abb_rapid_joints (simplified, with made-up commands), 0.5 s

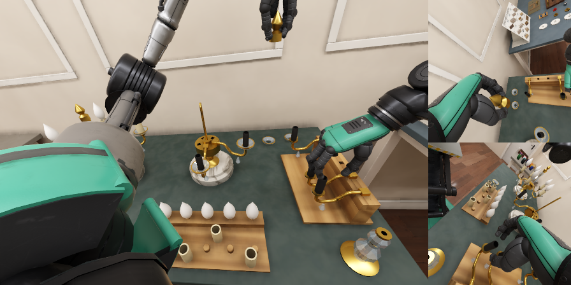R joints 95 1 -80 55 118 -88 -78, 487 113 193, 0 0 -100, -67 75 0, 39, tips 15 20 124, 24 74 125, 6 74 125, -10 40 66, -21 39 60. L joints 106 55 -48 84 78 -102 13, 540 327 463, 0 0 -100, -98 20 0, 19, tips 15 -29 124, 24 -64 125, 6 -63 125, -10 -43 56, -22 -42 51. Torso joints 217. Base. Head 49 32. Camera 129 68 519, 47 64 -61, 74 -66 -12
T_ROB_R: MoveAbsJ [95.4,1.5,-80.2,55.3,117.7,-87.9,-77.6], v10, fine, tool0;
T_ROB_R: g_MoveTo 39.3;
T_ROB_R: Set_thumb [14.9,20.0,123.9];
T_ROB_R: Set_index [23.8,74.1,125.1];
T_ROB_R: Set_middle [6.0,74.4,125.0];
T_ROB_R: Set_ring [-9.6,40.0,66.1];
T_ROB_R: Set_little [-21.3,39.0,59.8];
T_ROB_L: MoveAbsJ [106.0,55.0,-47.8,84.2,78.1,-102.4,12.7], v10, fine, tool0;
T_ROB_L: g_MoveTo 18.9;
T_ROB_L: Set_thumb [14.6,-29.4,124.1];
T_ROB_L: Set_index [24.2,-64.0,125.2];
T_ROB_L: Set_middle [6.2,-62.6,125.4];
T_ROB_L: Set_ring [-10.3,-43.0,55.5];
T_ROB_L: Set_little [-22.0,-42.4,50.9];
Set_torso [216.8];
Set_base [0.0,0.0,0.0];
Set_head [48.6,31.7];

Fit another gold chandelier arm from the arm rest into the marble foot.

T_ROB_R: MoveAbsJ [95.2,-0.8,-80.3,52.7,117.1,-88.7,-80.0], v30, fine, tool0;
T_ROB_R: Set_thumb [15.0,19.9,123.9];
T_ROB_R: Set_index [23.8,74.2,125.1];
T_ROB_R: Set_middle [6.0,74.5,124.9];
T_ROB_R: Set_ring [-9.6,40.7,65.8];
T_ROB_R: Set_little [-21.3,39.0,60.2];
T_ROB_L: g_MoveTo 4.0;
T_ROB_L: Set_thumb [17.3,-43.4,120.0];
T_ROB_L: Set_index [22.5,-56.9,123.2];
T_ROB_L: Set_middle [6.0,-56.4,123.0];
T_ROB_L: Set_ring [-10.4,-43.2,55.2];
T_ROB_L: Set_little [-21.4,-41.5,51.5];
